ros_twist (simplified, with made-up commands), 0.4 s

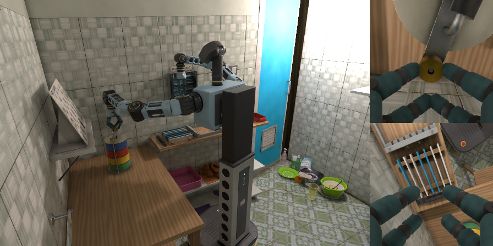R 404 -19 450, -1 0 -100, -80 60 1, 22, tips 19 -19 131, 19 19 131, -19 19 131, -19 -19 131. L 581 441 256, 0 0 -100, 22 98 0, 19, tips 19 17 129, 19 -18 130, -19 -5 126, -19 4 126. Base. Camera -806 987 817, 71 -60 -37, -66 -75 -5

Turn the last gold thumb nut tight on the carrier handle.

right_twist: {linear: {x: 0.000, y: 0.000, z: 0.000}, angular: {x: 0.00, y: 0.00, z: 0.00}}
right_gripper: {position: 0.022}
right_thumb: {thumb_x: 0.000, thumb_y: 0.000, thumb_z: 0.000}
right_index: {index_x: 0.000, index_y: 0.000, index_z: 0.000}
right_middle: {middle_x: 0.000, middle_y: 0.000, middle_z: 0.000}
right_ring: {ring_x: 0.000, ring_y: 0.000, ring_z: 0.000}
left_twist: {linear: {x: -0.005, y: -0.008, z: 0.000}, angular: {x: 0.00, y: 0.00, z: -0.53}}
left_gripper: {position: 0.005}
left_thumb: {thumb_x: 0.000, thumb_y: 0.010, thumb_z: 0.007}
left_index: {index_x: 0.000, index_y: -0.013, index_z: 0.013}
left_middle: {middle_x: 0.000, middle_y: -0.013, middle_z: 0.010}
left_ring: {ring_x: 0.000, ring_y: 0.013, ring_z: 0.013}
cmd_vel: {linear: {x: 0.000, y: 0.000}, angular: {z: 0.000}}
